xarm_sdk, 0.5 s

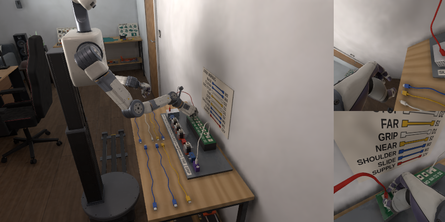R 664 -41 90, 42 40 -81, 68 -73 -1, 10, tips 15 29 124, 16 64 126, 6 45 70, -10 41 64, -22 40 57. L 380 236 152, 11 28 -95, -76 -59 -26, 11, tips 15 -28 124, 15 -65 126, 7 -43 74, -10 -40 66, -21 -39 59. Base. Camera 211 -1308 850, 18 86 -48, 97 -22 -4
right.set_servo_cartesian([664.5, -40.7, 89.8, -179.4, -35.6, 42.6])
right.set_gripper_position(90)
right.move_thumb(15.0, 29.3, 124.4)
right.move_index(15.8, 64.3, 125.6)
right.move_middle(6.2, 44.6, 70.4)
right.move_ring(-9.9, 40.5, 63.7)
right.move_little(-21.6, 39.5, 56.7)
left.set_servo_cartesian([379.8, 236.4, 151.6, -164.5, 8.6, -49.7])
left.set_gripper_position(100)
left.move_thumb(14.8, -27.8, 124.4)
left.move_index(15.5, -65.1, 125.5)
left.move_middle(6.5, -43.1, 74.2)
left.move_ring(-10.0, -39.7, 65.9)
left.move_little(-21.2, -38.9, 59.3)
base.move(0.0, 0.0, 0.0)

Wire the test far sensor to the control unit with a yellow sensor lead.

right.set_servo_cartesian([621.9, -56.1, 143.7, -179.9, -35.2, 42.9])
right.set_gripper_position(93)
right.move_thumb(14.4, 28.8, 124.5)
right.move_index(16.0, 64.1, 125.5)
right.move_middle(6.2, 44.7, 73.3)
right.move_ring(-10.0, 40.6, 65.5)
right.move_little(-21.5, 39.5, 58.7)
left.set_servo_cartesian([380.2, 238.5, 142.4, -164.5, 12.5, -53.0])
left.move_thumb(15.0, -27.7, 124.4)
left.move_index(15.4, -65.2, 125.5)
left.move_middle(6.5, -43.3, 73.6)
left.move_ring(-10.3, -40.2, 65.5)
left.move_little(-20.9, -38.8, 59.3)
base.move(0.1, -0.1, 0.0)
